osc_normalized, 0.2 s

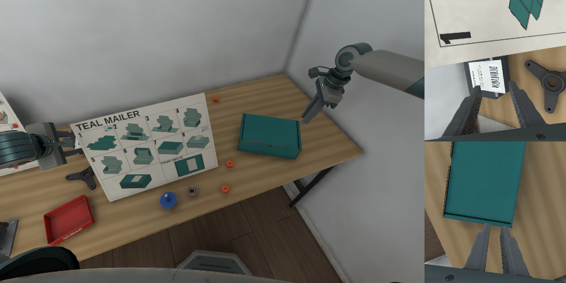R 688 -315 935, 1 14 -99, 100 -10 0, 19. L 490 541 930, 60 22 -77, -69 -33 -64, 50. Base. Head 5 53. Camera 128 8 1487, 60 5 -80, 9 -100 0

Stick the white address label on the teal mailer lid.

[-0.002, 0.000, 0.001, 0.000, 0.000, 0.000, 0.70, 0.116, 0.046, -0.160, 0.000, 0.000, 0.000, 0.25, 0.000, 0.000, 0.000, 0.000, 0.000]
